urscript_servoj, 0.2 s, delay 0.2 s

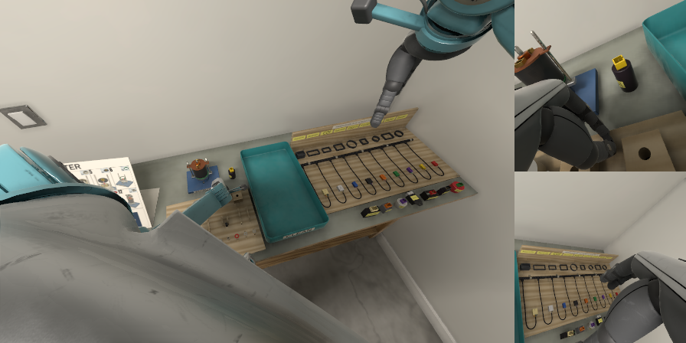R joints 90 5 -63 94 51 -112 73, 458 22 577, 0 0 -100, 100 0 0, 96, tips 15 -12 123, 21 106 124, 4 106 125. L joints -3 14 -2 72 -25 -48 91, 381 402 28, 22 -9 -97, -38 -92 0, 0, tips 14 -37 124, 16 -59 125, 7 -44 67. Torso joints 592. Base. Camera 76 41 781, 51 33 -79, 55 -84 0
servoj([1.5679, 0.0828, -1.0912, 1.6487, 0.8969, -1.9472, 1.2691]) # right
rq_move(0) # right
set_thumb([0.015, -0.012, 0.123]) # right
set_index([0.021, 0.106, 0.124]) # right
set_middle([0.004, 0.106, 0.125]) # right
servoj([-0.0486, 0.2365, -0.0312, 1.2641, -0.4291, -0.8324, 1.5860]) # left
rq_move(255) # left
set_thumb([0.014, -0.037, 0.124]) # left
set_index([0.016, -0.059, 0.125]) # left
set_middle([0.007, -0.044, 0.067]) # left
set_torso([0.592])
set_base([0.000, 0.000, 0.0000])

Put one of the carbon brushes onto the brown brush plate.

servoj([-0.0423, 0.2131, 0.0501, 1.3816, -0.4398, -1.0284, 1.6105]) # left
set_thumb([0.017, -0.051, 0.119]) # left
set_index([0.018, -0.045, 0.120]) # left
set_middle([0.007, -0.044, 0.064]) # left
set_base([0.000, 0.000, 0.0004])
